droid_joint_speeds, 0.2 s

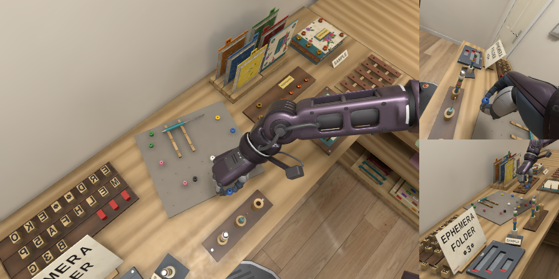R joints 120 40 -128 114 -38 40 136, 388 -41 168, -20 1 -98, 5 100 0, 4, tips 13 27 104, 13 52 105, 5 37 58, -8 35 51, -18 34 46. Torso joints 622. Camera 269 70 737, 39 -18 -90, -37 -93 3

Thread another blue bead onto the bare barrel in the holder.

[0.18, 0.25, -0.12, 0.49, -0.13, -0.02, 0.02, 1.00, 0.000, 0.000, 0.000, 0.000, 0.000, 0.000, 0.000, 0.000, 0.000, 0.000, 0.000, 0.000, 0.000, 0.000, 0.000, 0.000]
